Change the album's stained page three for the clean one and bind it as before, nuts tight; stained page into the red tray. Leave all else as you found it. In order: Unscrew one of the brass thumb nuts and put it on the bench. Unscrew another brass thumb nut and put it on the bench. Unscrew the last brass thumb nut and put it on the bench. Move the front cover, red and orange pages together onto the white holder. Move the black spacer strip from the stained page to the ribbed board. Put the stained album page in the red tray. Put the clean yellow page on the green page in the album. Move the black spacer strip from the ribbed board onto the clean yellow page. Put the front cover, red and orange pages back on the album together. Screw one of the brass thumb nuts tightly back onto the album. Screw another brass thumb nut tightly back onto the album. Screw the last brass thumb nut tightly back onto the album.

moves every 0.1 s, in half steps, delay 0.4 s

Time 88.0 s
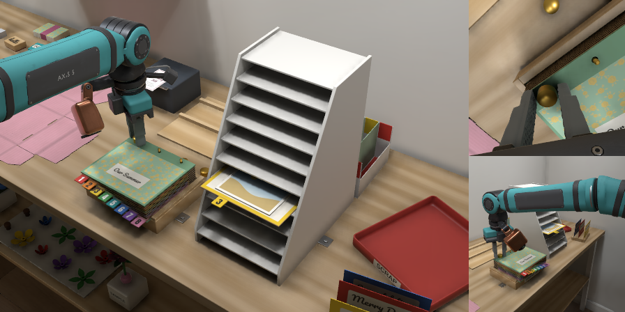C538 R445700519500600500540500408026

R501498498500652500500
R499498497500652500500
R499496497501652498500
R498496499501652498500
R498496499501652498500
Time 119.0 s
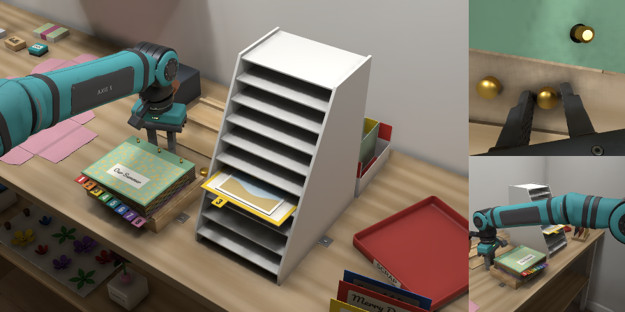C538 R456721533500600500403500523031

R497372497502502501540
R489370486506512501540
R479384473510526502540
R468418462512540503540
R463444455513546506527
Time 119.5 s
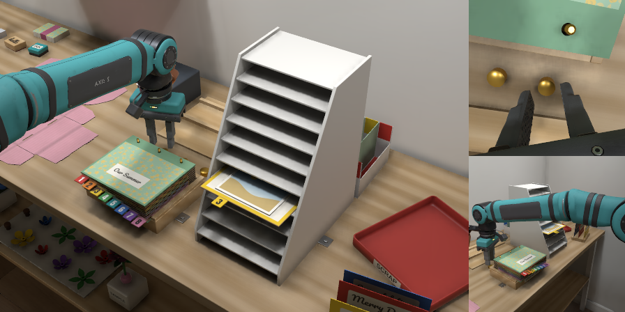C538 R455709533500600500403500523034

R461468455513550506500
R462480453515550506500
R462482453515550505500
R462484453515550505500
R462484453515550505500
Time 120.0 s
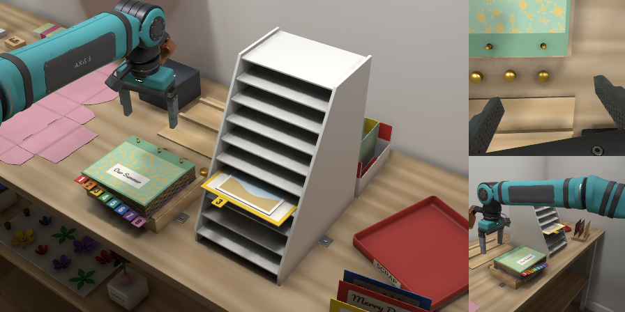C538 R450692527498600508411495546101

R462484453515550506500
R460484452515550506500
R462484453515550506500
R462484453515552505500
R462484453515552505500
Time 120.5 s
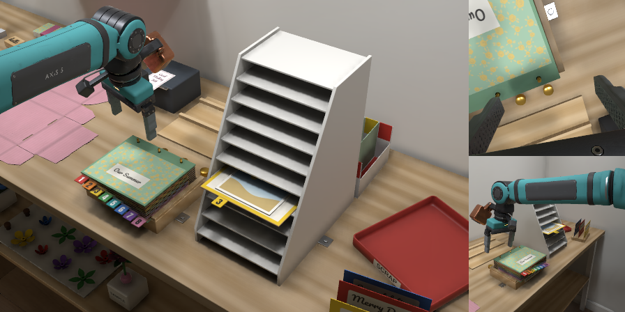C538 R443690519499598518430487570101

R462484451515550505500
R462482451515550505500
R464484452515550506500
R464484452515550506500
R464484452515550506500
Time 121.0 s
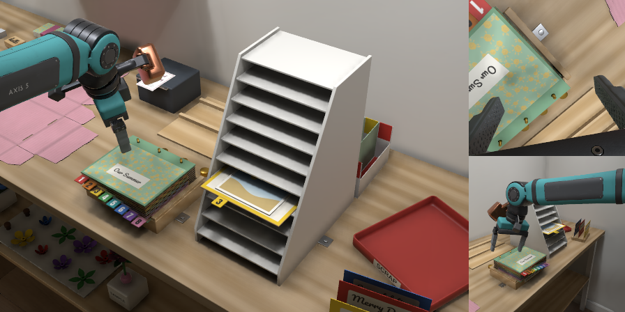C538 R435687509504596528462475589101

R462482451515550505500
R462482451515550505500
R463484449515550505500
R465484450515550506500
R465484450515550506500
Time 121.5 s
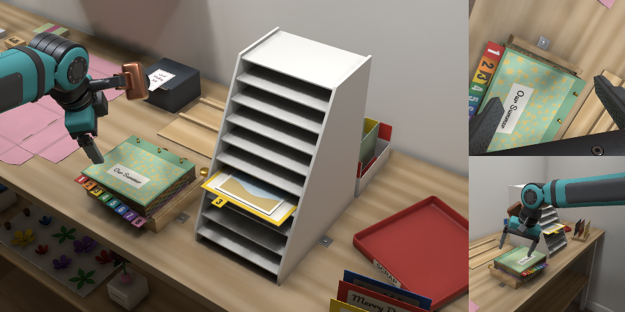C538 R429685501510593535492466594101

R465484450515550506500
R465484450514550504500
R468484453514546504500
R470486459512542503500
R479488469509530504500
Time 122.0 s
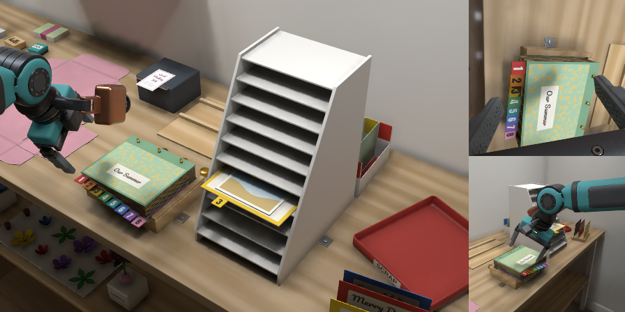C538 R422682491520590540526456586101

R485492478506520502500
hold
hold
hold
R499498497
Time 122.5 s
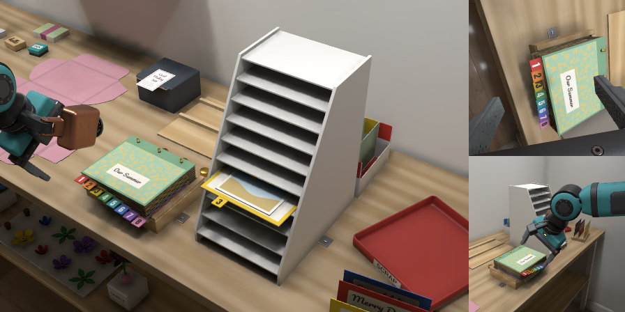C538 R416679483529587540550450571101

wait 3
R499502497507498499460
R499506497514496497460
R497514497527492494460
R498518495537490490460
R498524495545490487461
R498524495550490485500
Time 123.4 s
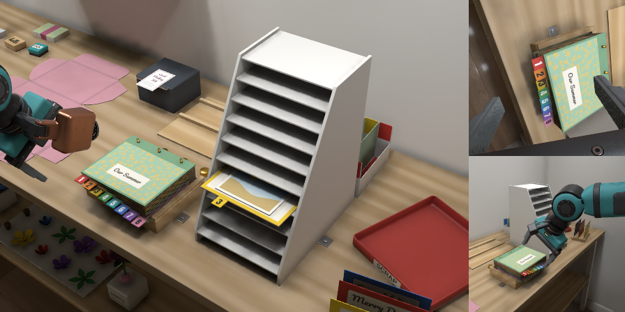C538 R416679482530586540552450569090

R497526492551492483500
R497526492551494478500
R498528490550498476500
R500530491548500475500
R502534490547502472500
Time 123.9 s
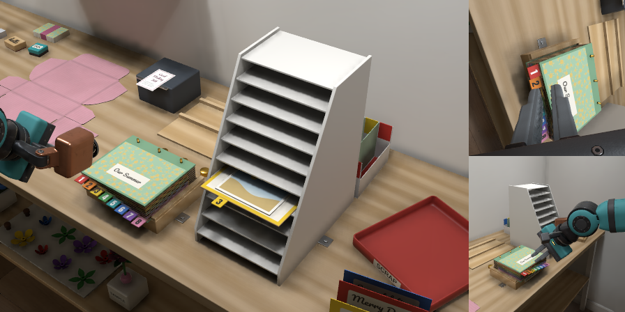C538 R415683482532573561544432558011

R504538491545506472500
R508542492542510468500
R511546494539514467500
R518556499534518462500
R522560505529522463500
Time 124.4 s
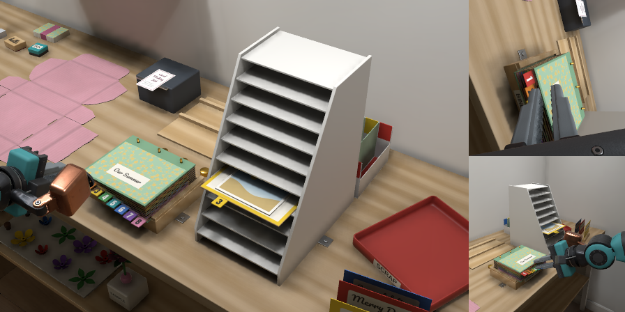C538 R415690481540539583529409530011

R530554517521520468500
R531538529514516478500
R525520524
R513508515
hold
